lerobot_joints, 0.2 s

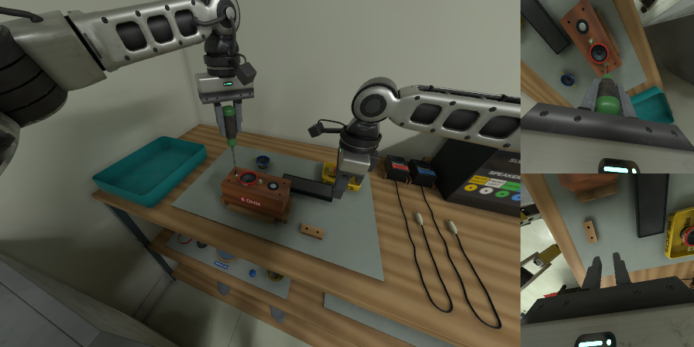R joints 98 47 -93 107 96 -91 -9, 425 -186 993, -1 0 -100, 93 -36 -1, 22. L joints 108 16 -92 65 -76 100 -105, 522 77 1103, 0 0 -100, -41 91 0, 29. Torso joints 411. Base. Head 0 40. Camera 125 1 1294, 77 1 -64, 1 -100 0
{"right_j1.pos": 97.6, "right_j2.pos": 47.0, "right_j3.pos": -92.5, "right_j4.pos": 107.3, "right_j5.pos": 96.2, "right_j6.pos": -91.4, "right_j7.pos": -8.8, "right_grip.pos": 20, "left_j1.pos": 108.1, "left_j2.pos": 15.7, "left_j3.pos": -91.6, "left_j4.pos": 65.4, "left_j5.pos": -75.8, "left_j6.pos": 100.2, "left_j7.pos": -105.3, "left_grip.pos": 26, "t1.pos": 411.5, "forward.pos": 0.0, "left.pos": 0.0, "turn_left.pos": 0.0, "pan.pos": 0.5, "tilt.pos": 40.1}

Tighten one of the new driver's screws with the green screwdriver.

{"right_j1.pos": 97.5, "right_j2.pos": 47.1, "right_j3.pos": -92.6, "right_j4.pos": 107.4, "right_j5.pos": 96.2, "right_j6.pos": -91.3, "right_j7.pos": -8.9, "right_grip.pos": 20, "left_j1.pos": 108.9, "left_j2.pos": 15.1, "left_j3.pos": -93.1, "left_j4.pos": 64.6, "left_j5.pos": -74.5, "left_j6.pos": 99.6, "left_j7.pos": -76.0, "left_grip.pos": 0, "t1.pos": 411.6, "forward.pos": 0.0, "left.pos": 0.0, "turn_left.pos": 0.0, "pan.pos": 0.5, "tilt.pos": 40.1}
